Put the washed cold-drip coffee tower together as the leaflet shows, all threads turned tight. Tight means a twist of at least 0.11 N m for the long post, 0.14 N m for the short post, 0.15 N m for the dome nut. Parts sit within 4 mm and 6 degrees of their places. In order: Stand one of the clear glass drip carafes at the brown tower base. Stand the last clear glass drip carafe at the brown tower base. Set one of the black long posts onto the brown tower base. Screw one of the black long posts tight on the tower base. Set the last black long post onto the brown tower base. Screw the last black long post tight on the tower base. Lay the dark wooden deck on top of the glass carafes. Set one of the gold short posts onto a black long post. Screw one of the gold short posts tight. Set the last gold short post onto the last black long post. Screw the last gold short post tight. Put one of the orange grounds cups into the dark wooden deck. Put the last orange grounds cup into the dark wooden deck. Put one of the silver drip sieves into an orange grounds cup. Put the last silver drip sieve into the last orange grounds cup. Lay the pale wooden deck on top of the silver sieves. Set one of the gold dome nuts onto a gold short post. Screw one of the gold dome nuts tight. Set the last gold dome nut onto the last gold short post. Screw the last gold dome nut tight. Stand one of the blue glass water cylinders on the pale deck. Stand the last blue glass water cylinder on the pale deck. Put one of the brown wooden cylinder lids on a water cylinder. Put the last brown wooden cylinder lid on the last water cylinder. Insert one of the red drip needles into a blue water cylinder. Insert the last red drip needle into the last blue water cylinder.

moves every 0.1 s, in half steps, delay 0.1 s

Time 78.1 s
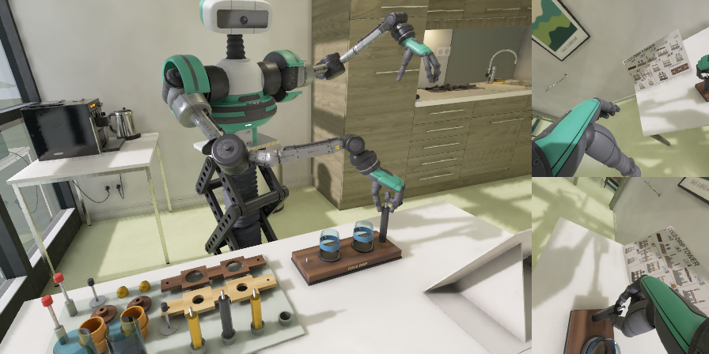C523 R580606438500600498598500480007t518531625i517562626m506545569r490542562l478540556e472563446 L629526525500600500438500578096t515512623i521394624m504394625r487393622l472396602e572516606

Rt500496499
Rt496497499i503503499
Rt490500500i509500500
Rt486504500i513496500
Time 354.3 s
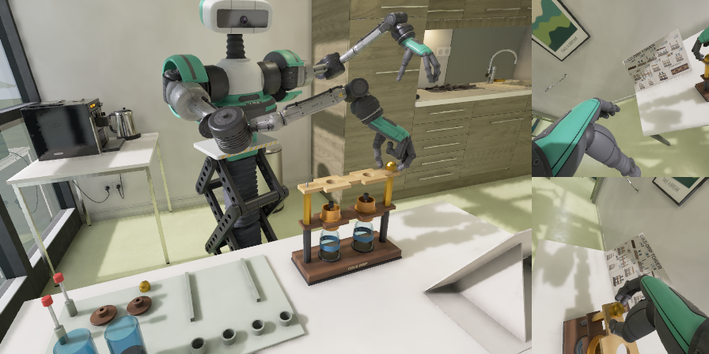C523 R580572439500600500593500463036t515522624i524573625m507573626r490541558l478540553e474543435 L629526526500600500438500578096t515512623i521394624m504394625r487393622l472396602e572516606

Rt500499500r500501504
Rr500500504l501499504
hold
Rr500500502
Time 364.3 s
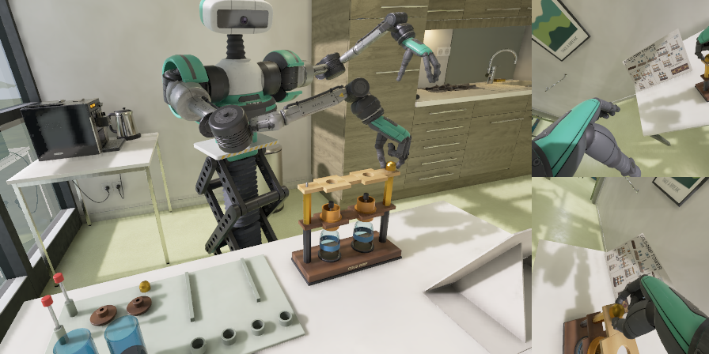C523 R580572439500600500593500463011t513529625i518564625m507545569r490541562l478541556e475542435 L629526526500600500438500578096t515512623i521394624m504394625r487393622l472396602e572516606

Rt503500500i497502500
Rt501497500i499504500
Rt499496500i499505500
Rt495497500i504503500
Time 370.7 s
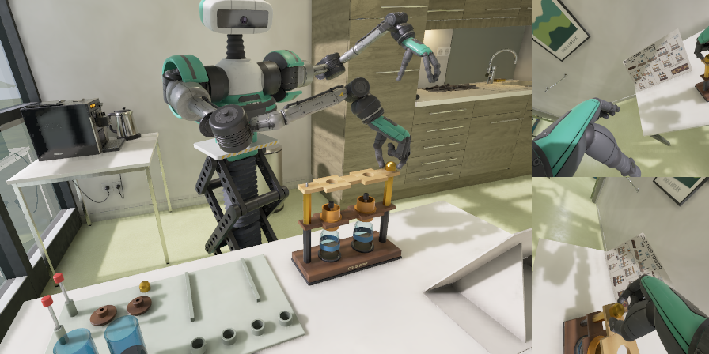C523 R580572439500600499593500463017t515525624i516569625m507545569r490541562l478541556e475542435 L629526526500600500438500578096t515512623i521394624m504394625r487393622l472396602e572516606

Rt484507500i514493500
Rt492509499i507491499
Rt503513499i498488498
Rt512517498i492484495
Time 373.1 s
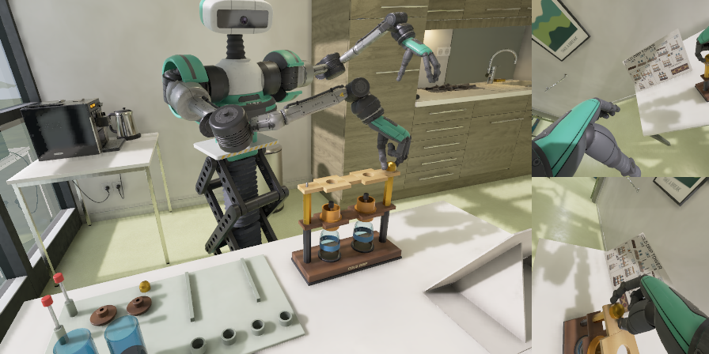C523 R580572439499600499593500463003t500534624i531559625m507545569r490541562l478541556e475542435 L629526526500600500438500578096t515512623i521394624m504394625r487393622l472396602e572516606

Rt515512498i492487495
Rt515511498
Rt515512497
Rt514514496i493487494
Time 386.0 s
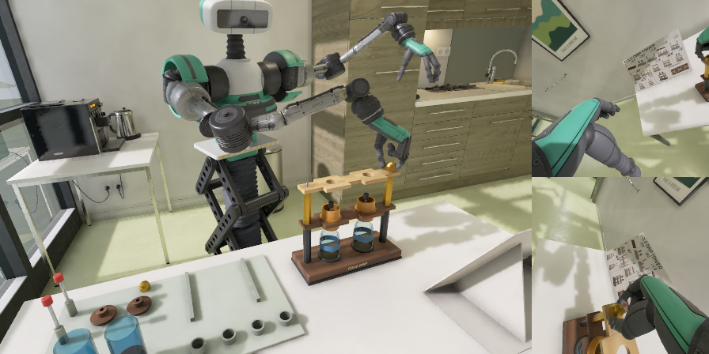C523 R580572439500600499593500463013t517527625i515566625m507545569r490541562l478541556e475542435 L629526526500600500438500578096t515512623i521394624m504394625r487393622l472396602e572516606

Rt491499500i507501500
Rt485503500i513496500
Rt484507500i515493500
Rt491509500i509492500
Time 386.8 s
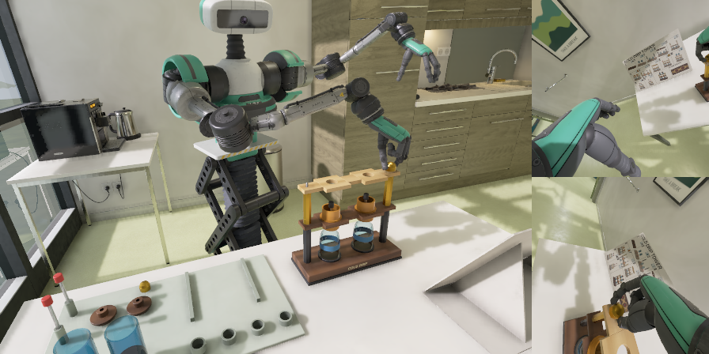C523 R580572439499600499593500463002t501534624i530559625m507545569r490541562l478541556e475542435 L629526526500600500438500578096t515512623i521394624m504394625r487393622l472396602e572516606

Rt515511498i493487495
Rt515512497i492487494
Rt515514496i493486494
Rt515516494i493485493
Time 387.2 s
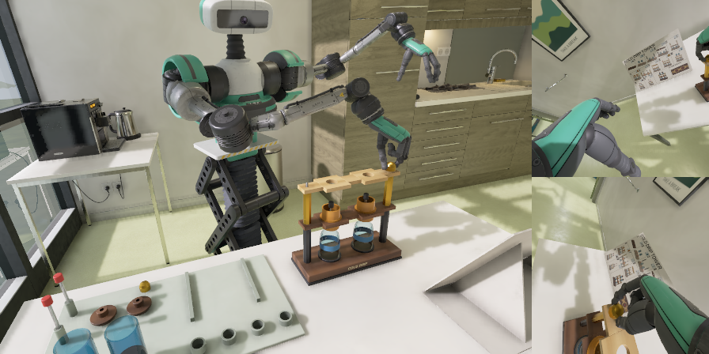C523 R580572439500600499593500463006t504532625i527561625m507545569r490541562l478541556e475542435 L629526525500600500438500578096t515512623i521394624m504394625r487393622l472396602e572516606

Rt515517494i494484493
Rt514518493i495483493
Ri497482493
Rt510520493i499482494
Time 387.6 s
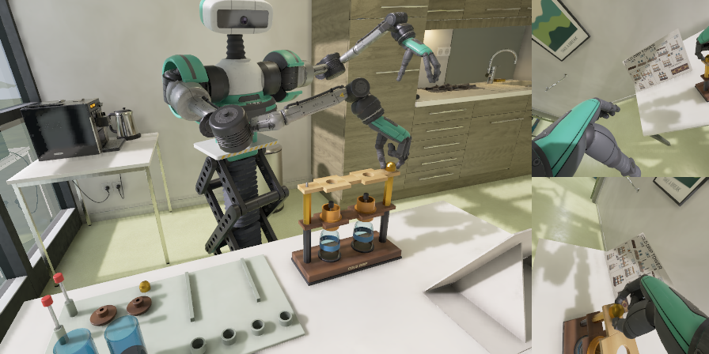C523 R580572439500600499593500463011t512529625i520564625m507545569r490541562l478541556e475542435 L629526525500600500438500578096t515512623i521394624m504394625r487393622l472396602e572516606

Rt503499500i497502500
Rt502496500i498505500
Rt500496500
Rt494498500i504502500
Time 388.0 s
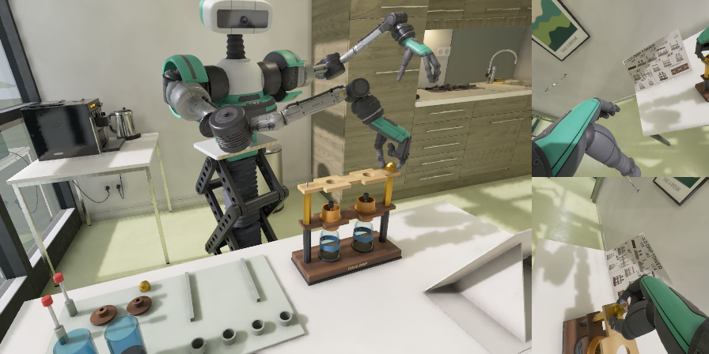C523 R580572439500600499593500463014t517527625i515567625m507545569r490541562l478541556e475542435 L629526525500600500438500578096t515512623i521394624m504394625r487393622l472396602e572516606

Rt487502500i511498500
Rt483506500i515494500
Rt487508499i512492499
Rt497510499i504491499
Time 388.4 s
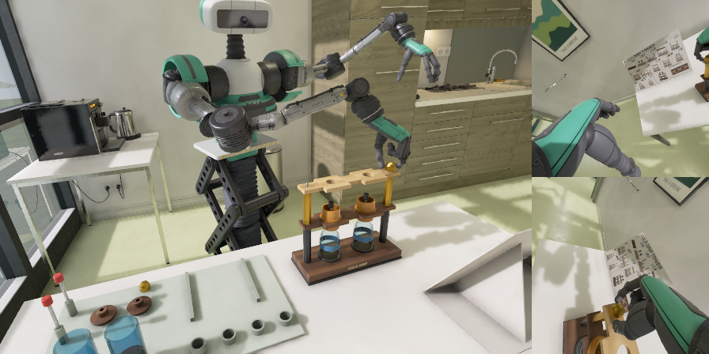C523 R580572439500600499593500463014t505527625i526567625m507545569r490541562l478541556e475542435 L629526526500600500438500578096t515512623i521394624m504394625r487393622l472396602e572516606

Rt508514499i496487497
Rt513517498i491483495
R500500500t515512499i492487496
Rt515512498i493487495
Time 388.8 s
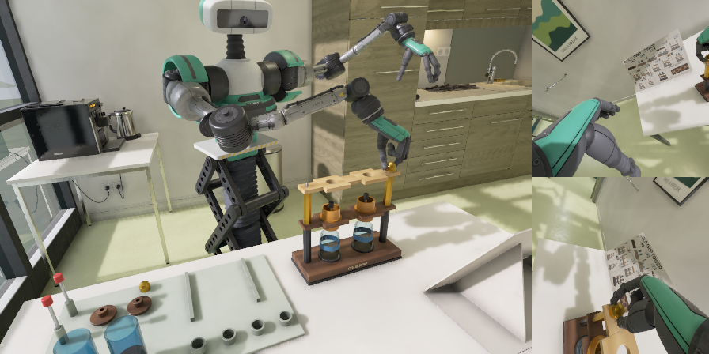C523 R580572439500600499593500463003t501534625i529559625m507545569r490541562l478541556e475542435 L629526526500600500438500578096t515512623i521394624m504394625r487393622l472396602e572516606

Ri494487494
Rt515514496i494486494
Rt515515494i493485493
Rt514517494i493485493
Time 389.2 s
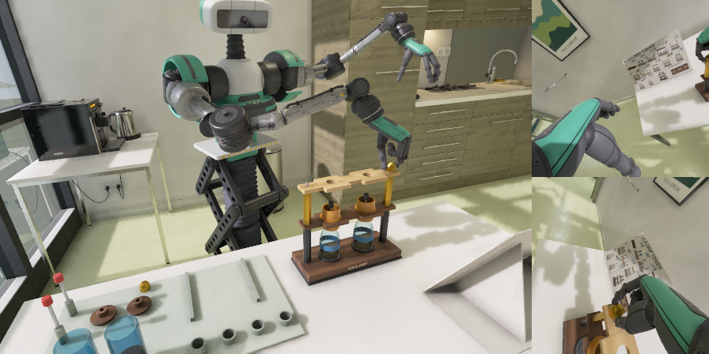C523 R580572439500600499593500463007t505531625i526561625m507545569r490541562l478541556e475542435 L629526526500600500438500578096t515512623i521394624m504394625r487393622l472396602e572516606

Rt513519493
Ri496483494
Rt507520493
Rt500500499i497501500
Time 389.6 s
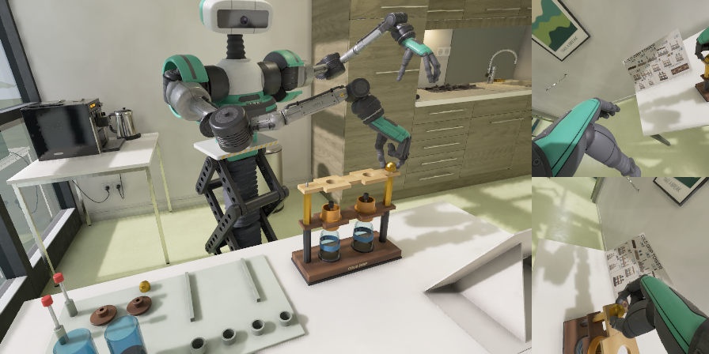C523 R580572439500600499593500463010t517529625i518564625m507545569r490541562l478541556e475542435 L629526526500600500438500578096t515512623i521394624m504394625r487393622l472396602e572516606

Rt498496499i499504500
Rt498495500i500505500
Rt495496500i503503500
Rt489500500i509500500
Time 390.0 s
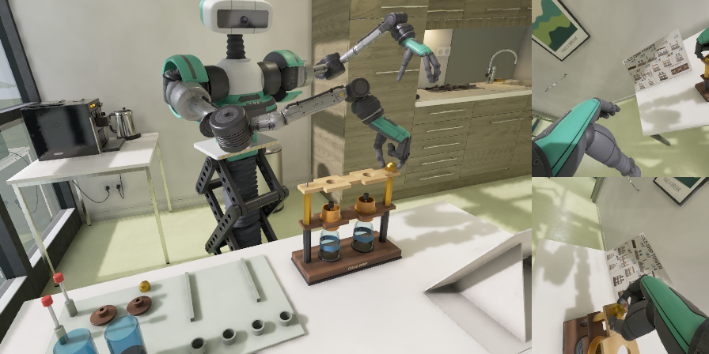C523 R580572439500600499593500463015t518526624i515568625m507545569r490541562l478541556e475542435 L629526526500600500438500578096t515512623i521394624m504394625r487393622l472396602e572516606

Rt484504500i514495500
Rt484508500i514493500
Rt492509500i507491499
Rt503513499i498488498
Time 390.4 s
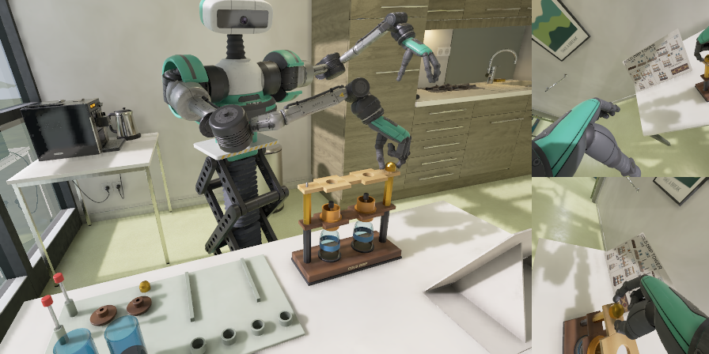C523 R580572439499600499593500463012t502528625i529565625m507545569r490541562l478541556e475542435 L629526526500600500438500578096t515512623i521394624m504394625r487393622l472396602e572516606

Rt512516498i492484495
Rt514516497i492484494
Rt515511498i493488495
Rt516511498i493488495
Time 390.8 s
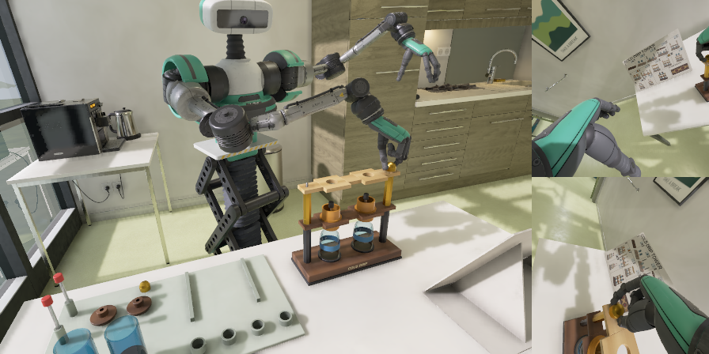C523 R580572439499600499593500463001t501535624i529558625m507545569r490541562l478541556e475542435 L629526526500600500438500578096t515512623i521394624m504394625r487393622l472396602e572516606

Rt515512497i492487494
Rt515514496i493486494
Rt514516494i493486493
Rt514517493i494485493
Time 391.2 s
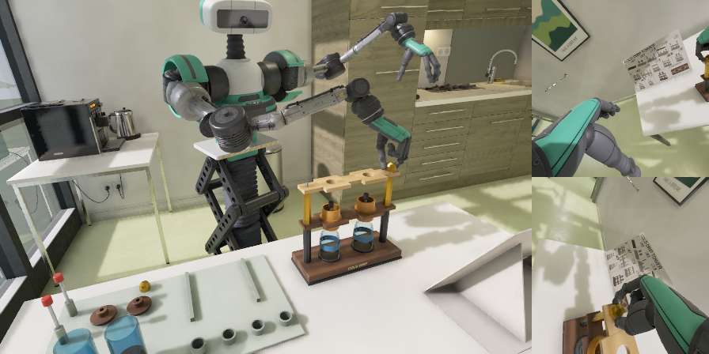C523 R580572439499600499593500463007t507531625i525561625m507545569r490541562l478541556e475542435 L629526526500600500438500578096t515512623i521394624m504394625r487393622l472396602e572516606

Rt512519493i495484493
Rt510520493i498483494
hold
Rt501498499i499503500
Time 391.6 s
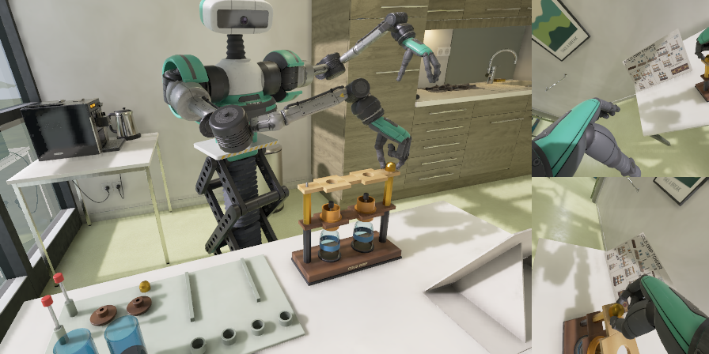C523 R580572439500600499593500463011t516529625i516564625m507545569r490541562l478541556e475542435 L629526525500600500438500578096t515512623i521394624m504394625r487393622l472396602e572516606

Rt500495499i498505500
Rt498496500i500505500
Rt492498500i506502500
Rt486503500i513498500
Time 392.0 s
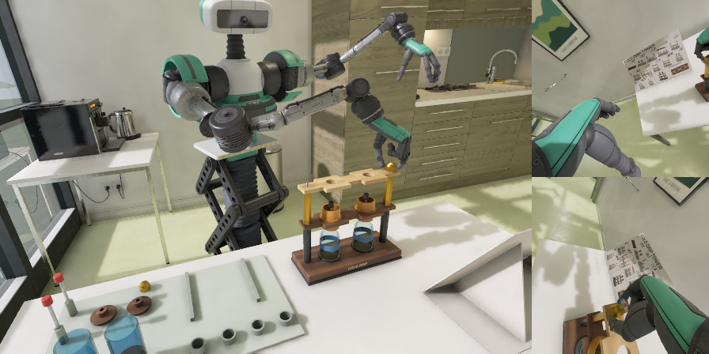C523 R580572439500600499593500463016t517525624i515568625m507545569r490541562l478541556e475542435 L629526526500600500438500578096t515512623i521394624m504394625r487393622l472396602e572516606

Rt484507500i515494500
Rt489508500i510492500
Rt499511500i501490499
Rt509515498i494485496
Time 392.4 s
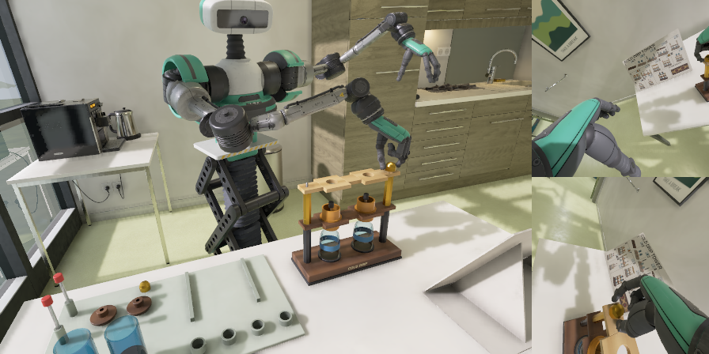C523 R580572439500600499593500463009t500530624i531564625m507545569r490541562l478541556e475542435 L629526526500600500438500578096t515512623i521394624m504394625r487393622l472396602e572516606

Rt513517497i491483494
Rt515512498i493487495
Rt515511498
Rt515512497i494487495
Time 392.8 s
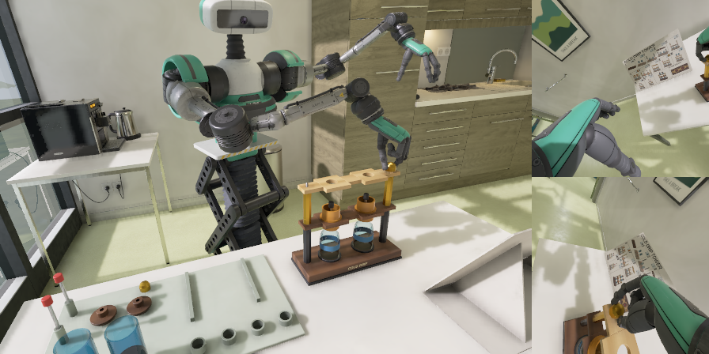C523 R580572439499600499593500463003t502534624i528559625m507545569r490541562l478541556e475542435 L629526526500600500438500578096t515512623i521394624m504394625r487393622l472396602e572516606

Rt514514496i493487494
Rt515516495
Rt514517494i494485493
Rt513519493i495484493
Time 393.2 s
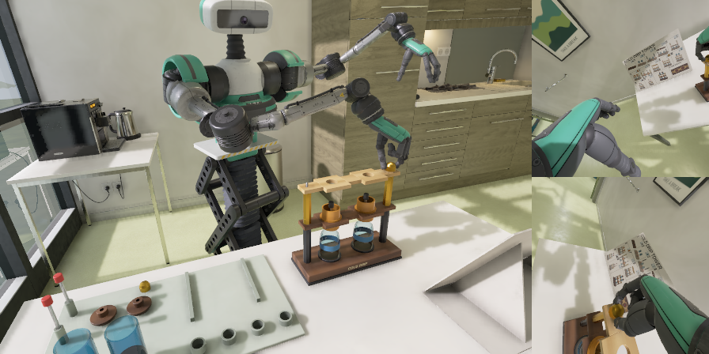C523 R580572439500600499593500463008t508530625i523562625m507545569r490541562l478541556e475542435 L629526526500600500438500578096t515512623i521394624m504394625r487393622l472396602e572516606

Ri496483494
Rt509520493
Rt502500499i498502500
Rt500496499i499504500
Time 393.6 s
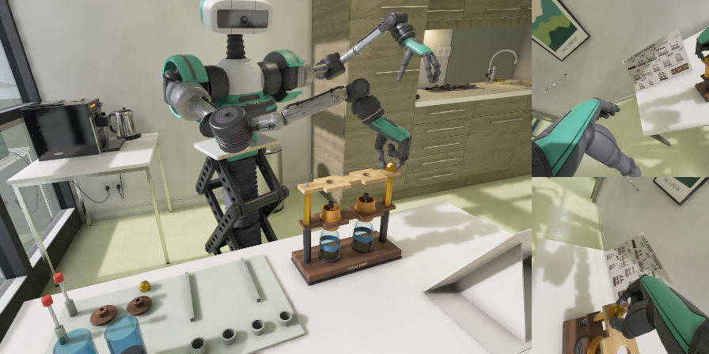C523 R580572439500600499593500463011t517529625i515564625m507545569r490541562l478541556e475542435 L629526525500600500438500578096t515512623i521394624m504394625r487393622l472396602e572516606

Ri499505500
Rt495497500i504503500
Rt488501500i510499500
Rt484505500i515495500
